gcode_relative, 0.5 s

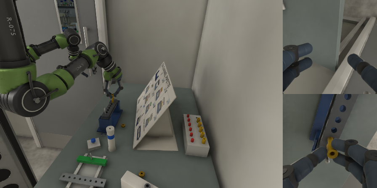R 398 -79 133, -3 7 -100, -94 34 5, 5, tips 0 -11 145, 12 11 147, -12 11 147. L 386 199 166, 50 -19 -85, -56 67 -48, 50, tips 0 34 146, 12 -33 147, -12 -33 147. Base. Camera 74 -750 533, 53 70 -47, 80 -60 2

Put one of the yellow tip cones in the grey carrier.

T1 G91 G1 X0.1 Y-0.1 Z-19.0 A0.0 B0.0 C0.0 S0.2
T2 G91 G1 X0.0 Y0.0 Z0.0 A0.0 B0.0 C0.0 S50.4
